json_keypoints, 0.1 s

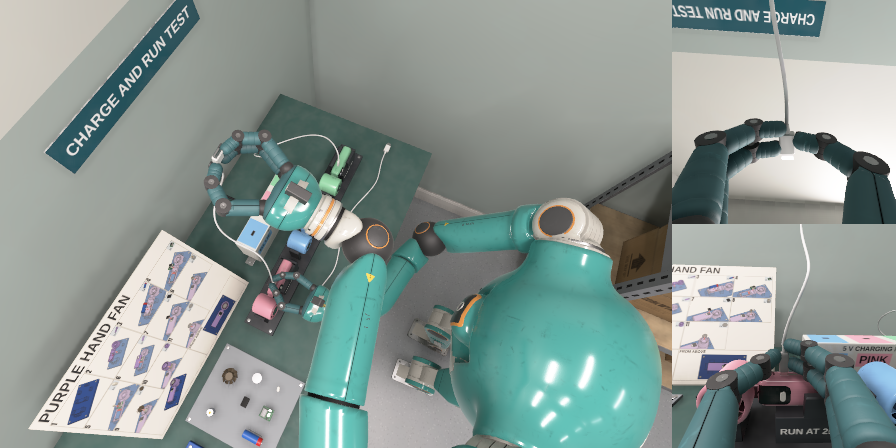R 584 94 114, 100 0 6, -1 -100 7, 3, tips 0 -11 145, 12 8 147, -12 10 147. L 628 32 597, 96 -1 29, 1 100 0, 8, tips 0 17 129, 12 -6 130, -12 -10 131. Base. Camera 381 189 1012, 15 -31 -94, -90 -44 1
{"right": {"points": [464.3, 94.7, 107.0, 584.2, 105.6, 113.3, 584.0, 82.9, 114.9], "thumb": [0.0, -11.0, 145.0], "index": [11.5, 7.6, 146.9], "middle": [-11.5, 10.1, 146.9]}, "left": {"points": [513.2, 33.0, 561.5, 628.0, 46.4, 596.6, 627.9, 18.4, 596.7], "thumb": [0.0, 17.2, 129.3], "index": [11.5, -6.0, 130.4], "middle": [-11.5, -9.8, 131.0]}, "base": [0.0, 0.0, 0.000]}

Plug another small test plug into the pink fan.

{"right": {"points": [465.9, 94.8, 107.1, 585.7, 104.5, 113.7, 585.6, 84.5, 115.1], "thumb": [0.0, 17.6, 128.0], "index": [11.5, -15.1, 134.4], "middle": [-11.5, -14.6, 134.1]}, "left": {"points": [512.3, 32.9, 562.4, 627.0, 42.4, 597.7, 626.9, 22.4, 597.8], "thumb": [0.0, 7.7, 124.2], "index": [11.5, 1.8, 126.0], "middle": [-11.5, -1.3, 126.4]}, "base": [-0.1, -0.1, 0.000]}
